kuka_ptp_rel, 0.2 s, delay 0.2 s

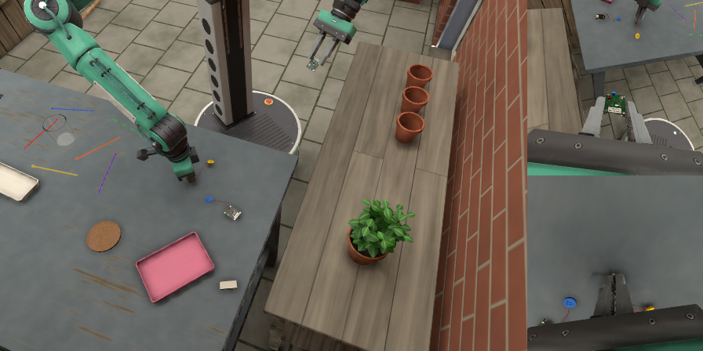R joints 24 67 -55 87 72 -58 -56, 472 -508 19, 4 9 -99, -95 31 -1, 3. L joints 23 22 -44 117 -128 74 -23, 459 -36 214, 12 -69 -71, -98 -17 0, 29. Torso joints 822. Camera 1060 -678 902, -44 33 -84, 59 80 0

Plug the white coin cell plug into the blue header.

R: PTP_REL {A1 -0.12, A2 0.46, A3 0.10, A4 -0.85, A5 1.04, A6 0.23, A7 -3.51}
R: GRIP(0.0)
L: GRIP(18.9)
